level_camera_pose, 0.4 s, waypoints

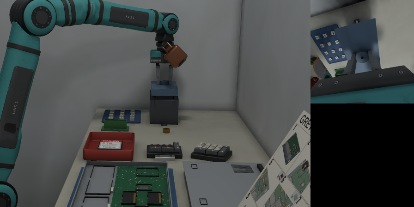R 44 348 2002, 1 100 0, 100 -1 1, 35. Camera 501, 1 21 98, 100 -2 0
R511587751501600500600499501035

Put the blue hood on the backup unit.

R511589751500600500600500501000
